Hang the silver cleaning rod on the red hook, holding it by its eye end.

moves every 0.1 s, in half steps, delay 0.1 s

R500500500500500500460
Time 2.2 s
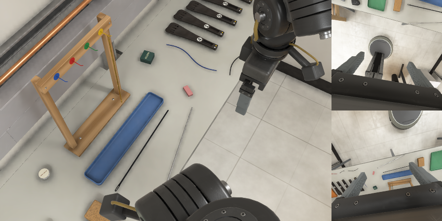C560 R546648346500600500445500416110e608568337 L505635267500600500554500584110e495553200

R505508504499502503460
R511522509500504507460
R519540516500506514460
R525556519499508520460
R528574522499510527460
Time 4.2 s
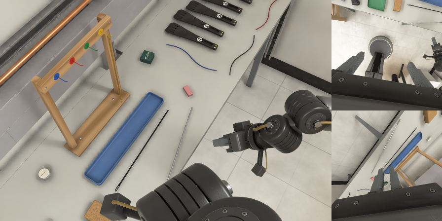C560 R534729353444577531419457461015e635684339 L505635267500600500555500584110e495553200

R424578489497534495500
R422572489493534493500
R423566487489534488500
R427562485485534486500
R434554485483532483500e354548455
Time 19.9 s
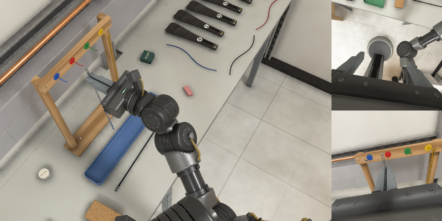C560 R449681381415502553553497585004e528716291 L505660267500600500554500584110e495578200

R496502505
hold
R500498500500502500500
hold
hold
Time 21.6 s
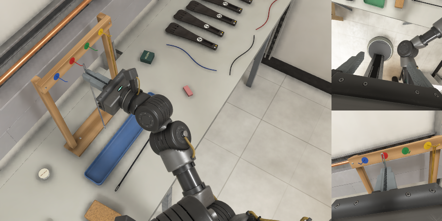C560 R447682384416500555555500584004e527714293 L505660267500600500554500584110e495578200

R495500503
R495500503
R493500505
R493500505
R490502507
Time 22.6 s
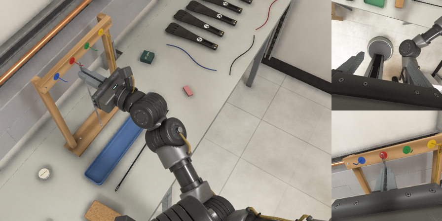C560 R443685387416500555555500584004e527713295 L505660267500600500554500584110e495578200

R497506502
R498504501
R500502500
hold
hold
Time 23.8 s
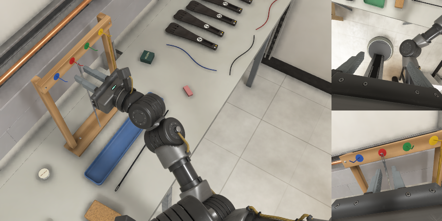C560 R443686387416500555555500584026e527713296 L505660267500600500554500584110e495578200

R507498495
R516498489
R531500478
R548500467
R559500459e520538462
R567498456
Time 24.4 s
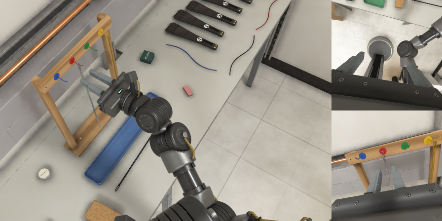C560 R450686383416500555555500584026e529718289 L505660267500600500554500584110e495578200

R560500461e527536469
R546500471e530532487
R525500483e527526501
R512500492
hold
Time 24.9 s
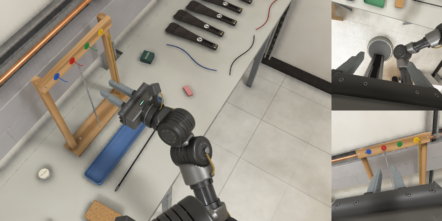C560 R461686375417500555555500583026e535725285 L505660267500600500554500584110e495578200

hold
hold
hold
hold
hold
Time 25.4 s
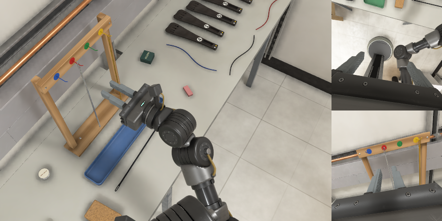C560 R461686375416500555555500584026e535725285 L505660267500600500554500584110e495578200

hold
hold
hold
hold
hold
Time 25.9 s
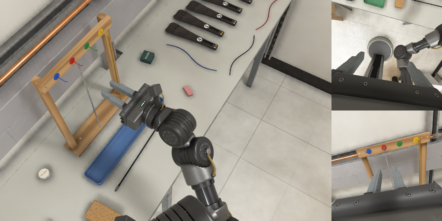C560 R461686375416500555555500584026e535725285 L505660267500600500554500584110e495578200

done
